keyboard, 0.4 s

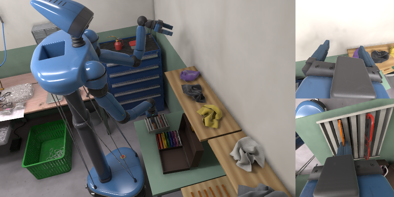R -91 1416 1313, 0 100 0, 97 0 23, 4. L 105 720 1572, 92 37 -9, -9 0 -100, 94. Base. Camera 1463, -6 66 75, 100 9 0

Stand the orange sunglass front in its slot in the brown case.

R> r30
